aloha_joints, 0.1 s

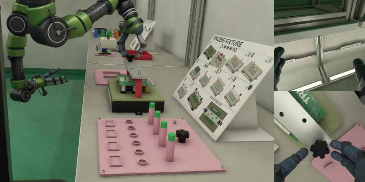R joints -38 12 107 -40 -103 -119, 475 6 152, 0 0 -100, -80 60 0, 42, tips 0 -30 145, 12 29 146, -12 29 146. L joints -8 -20 22 -113 -108 93, 148 365 -28, 91 27 31, -32 94 13, 126, tips 0 75 145, 12 -74 147, -12 -74 147. Torso joints 709. Base. Camera 312 -1118 325, 17 95 -28, 99 -16 6
[-0.148, -0.344, 0.386, -1.979, -1.882, 1.630, 1.00, 0.000, 0.075, 0.145, 0.012, -0.074, 0.147, -0.012, -0.074, 0.147, -0.670, 0.207, 1.868, -0.692, -1.803, -2.084, 0.33, 0.000, -0.030, 0.145, 0.012, 0.029, 0.146, -0.012, 0.029, 0.146, 0.709, 0.000, 0.000, 0.000]

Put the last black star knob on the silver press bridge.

[-0.148, -0.344, 0.385, -1.979, -1.882, 1.630, 1.00, 0.000, 0.075, 0.145, 0.012, -0.074, 0.147, -0.012, -0.074, 0.147, -0.672, 0.212, 1.875, -0.694, -1.813, -2.091, 0.34, 0.000, -0.031, 0.146, 0.012, 0.029, 0.146, -0.012, 0.030, 0.147, 0.709, 0.000, 0.000, 0.001]
